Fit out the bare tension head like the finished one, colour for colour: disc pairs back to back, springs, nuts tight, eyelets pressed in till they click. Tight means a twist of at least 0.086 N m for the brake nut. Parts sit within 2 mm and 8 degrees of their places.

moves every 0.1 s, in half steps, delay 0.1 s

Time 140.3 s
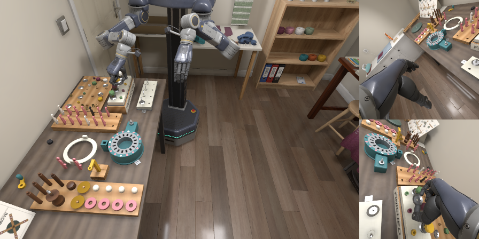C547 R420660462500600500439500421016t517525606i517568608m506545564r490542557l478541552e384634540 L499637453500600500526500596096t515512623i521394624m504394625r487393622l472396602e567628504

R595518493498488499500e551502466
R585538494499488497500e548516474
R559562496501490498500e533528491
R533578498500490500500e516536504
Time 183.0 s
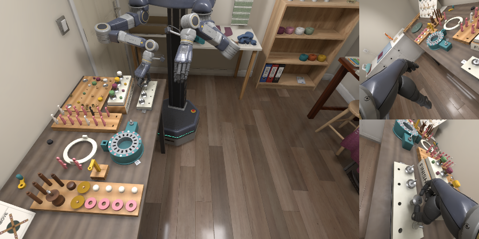C547 R444685493500600500442500419017t517524607i518568608m506545565r490542558l478541552e385622536 L499637453500600500526500596096t515512623i521394624m504394625r487393622l472396602e567628503

Re501494498
hold
R501500503
R501502503
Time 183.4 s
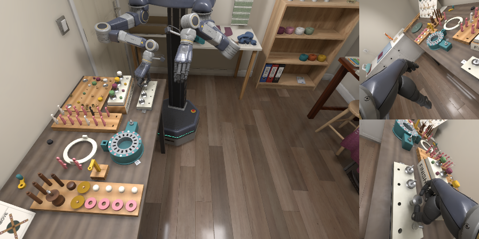C547 R444684492500600500442500419017t517524607i518568608m506545565r490542558l478541552e386621536 L499637453500600500526500596096t515512623i521394624m504394625r487393622l472396602e567628504

R499510502
R499522502
R499530502
R499530502e503510499
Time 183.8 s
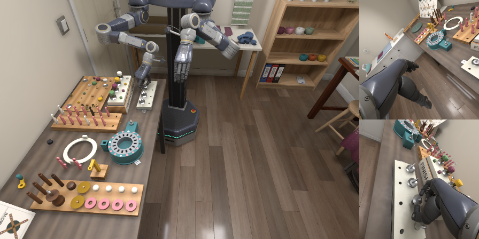C547 R444688492499600500442500419017t517524607i518568608m506545565r490542558l478541552e386623536 L499637453500600500526500596096t515512623i521394624m504394625r487393622l472396602e567628504

R499520502
R501510503
hold
R499502502
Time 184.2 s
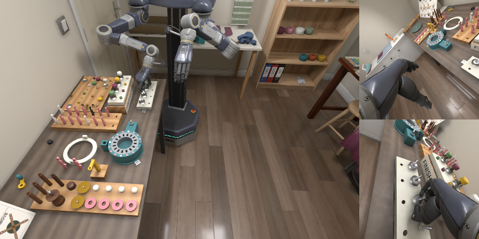C547 R444692492499600500442500419017t517524607i518568608m506545565r490542558l478541552e387625536 L499637453500600500526500596096t515512623i521394624m504394625r487393622l472396602e567628504

R499500502
hold
Rt499502499i500496498
Rt500501500i500499500
Rt500499500i500501500
